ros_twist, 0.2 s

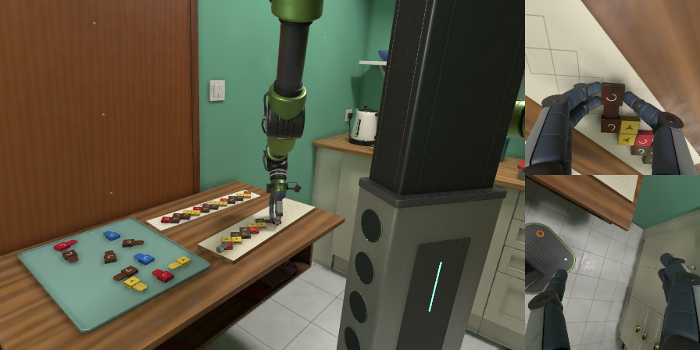R 203 -179 244, 56 0 -83, 72 -49 48, 126, tips 0 -75 146, 12 74 147, -12 74 147. L 450 96 33, 0 0 -100, -99 16 0, 28, tips 0 23 145, 12 -22 147, -12 -22 147. Base. Camera -613 505 570, 90 -30 -31, -30 -95 5

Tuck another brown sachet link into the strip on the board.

right_twist: {linear: {x: 0.000, y: 0.000, z: 0.000}, angular: {x: 0.00, y: 0.00, z: 0.00}}
right_gripper: {position: 0.126}
right_thumb: {thumb_x: 0.000, thumb_y: 0.000, thumb_z: 0.000}
right_index: {index_x: 0.000, index_y: 0.000, index_z: 0.000}
right_middle: {middle_x: 0.000, middle_y: 0.000, middle_z: 0.000}
left_twist: {linear: {x: 0.005, y: 0.058, z: 0.000}, angular: {x: 0.00, y: 0.00, z: 0.00}}
left_gripper: {position: 0.014}
left_thumb: {thumb_x: 0.000, thumb_y: 0.000, thumb_z: 0.000}
left_index: {index_x: 0.000, index_y: 0.000, index_z: 0.000}
left_middle: {middle_x: 0.000, middle_y: 0.000, middle_z: 0.000}
cmd_vel: {linear: {x: 0.000, y: 0.000}, angular: {z: 0.00}}
